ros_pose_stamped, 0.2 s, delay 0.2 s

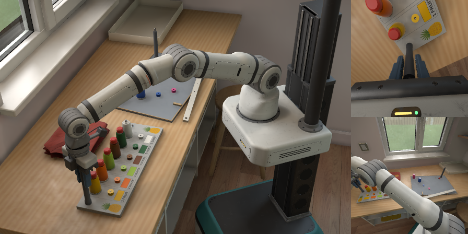R 757 209 117, 0 0 -100, -48 88 0, 24. Base. Camera 820 1350 1176, -24 -76 -60, -95 32 -2
pose: {position: {x: 0.7569, y: 0.2089, z: 0.1169}, orientation: {x: 0.248, y: -0.969, z: 0.000, w: 0.000}}
gripper: {position: 0.0243}
base: {forward: 0.0000, left: 0.0000, turn_left: 0.000}

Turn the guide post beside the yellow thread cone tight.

pose: {position: {x: 0.7562, y: 0.2081, z: 0.1171}, orientation: {x: 0.621, y: -0.784, z: 0.000, w: 0.000}}
